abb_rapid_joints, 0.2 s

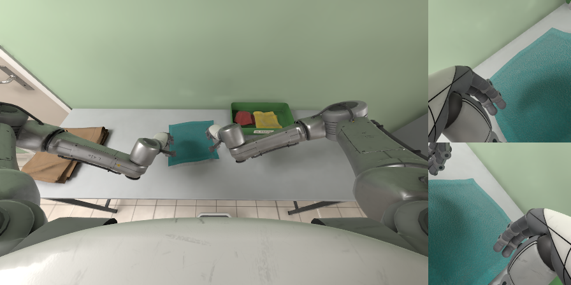R joints 61 38 -99 117 10 -62 90, 526 6 873, 5 3 -100, 87 49 6, 50, tips 13 18 134, 25 83 135, 7 84 136, -11 84 131. L joints 61 63 -115 130 -3 -71 122, 487 224 872, 7 0 -100, -100 -4 -7, 49, tips 13 -18 134, 25 -84 136, 6 -83 135, -12 -84 131. Torso joints 811. Base. Head 0 57. Camera 125 1 1496, 54 0 -84, 0 -100 0
T_ROB_R: MoveAbsJ [61.0,38.1,-99.2,116.8,10.0,-61.7,89.9], vmax, fine, tool0;
T_ROB_R: g_MoveTo 49.8;
T_ROB_R: Set_thumb [13.1,17.6,134.3];
T_ROB_R: Set_index [24.6,83.1,135.3];
T_ROB_R: Set_middle [6.5,84.1,135.7];
T_ROB_R: Set_ring [-11.2,84.2,131.1];
T_ROB_L: MoveAbsJ [61.2,63.1,-115.4,130.3,-3.5,-70.5,121.8], vmax, fine, tool0;
T_ROB_L: g_MoveTo 49.2;
T_ROB_L: Set_thumb [13.2,-18.2,134.3];
T_ROB_L: Set_index [25.2,-83.7,135.7];
T_ROB_L: Set_middle [6.4,-83.4,135.4];
T_ROB_L: Set_ring [-11.6,-83.8,131.4];
Set_torso [810.9];
Set_base [0.0,0.0,0.0];
Set_head [0.0,57.2];

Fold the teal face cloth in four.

T_ROB_R: MoveAbsJ [61.2,37.8,-99.0,116.3,10.4,-61.9,90.0], vmax, fine, tool0;
T_ROB_R: g_MoveTo 49.2;
T_ROB_R: Set_thumb [13.4,17.5,133.6];
T_ROB_R: Set_index [24.6,83.3,135.4];
T_ROB_R: Set_middle [6.5,83.9,135.6];
T_ROB_R: Set_ring [-11.2,84.2,130.9];
T_ROB_L: MoveAbsJ [61.3,63.1,-115.2,129.8,-3.3,-70.0,121.7], vmax, fine, tool0;
T_ROB_L: g_MoveTo 49.4;
T_ROB_L: Set_thumb [13.1,-18.4,134.3];
T_ROB_L: Set_index [24.3,-84.4,135.7];
T_ROB_L: Set_middle [6.4,-83.6,135.0];
T_ROB_L: Set_ring [-11.6,-83.9,131.4];
Set_base [0.0,-0.1,0.0];
Set_head [0.1,57.2];
